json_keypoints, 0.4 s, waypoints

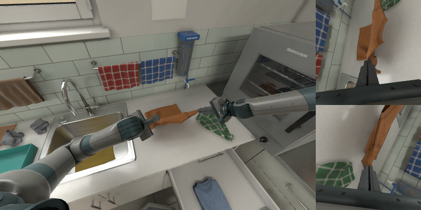R 685 -183 1059, 53 49 -69, 43 55 71, 2. L 534 117 1080, 66 -8 -75, -64 -59 -50, 2. Base. Head 8 45. Camera 137 11 1628, 70 10 -71, 14 -99 0
{"right": {"points": [621.7, -241.2, 1142.8, 680.5, -189.1, 1051.4, 690.1, -176.6, 1067.4]}, "left": {"points": [454.7, 127.1, 1169.4, 526.8, 110.6, 1074.3, 540.8, 123.6, 1085.2]}, "base": [0.0, 0.0, 0.000], "head": [0.139, 0.784]}

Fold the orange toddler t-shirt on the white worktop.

{"right": {"points": [588.2, -256.5, 1121.2, 643.8, -206.5, 1026.5, 655.2, -192.2, 1044.0]}, "left": {"points": [418.2, 109.1, 1142.9, 488.1, 93.3, 1046.1, 501.2, 104.9, 1055.7]}, "base": [0.1, 0.0, 0.000]}
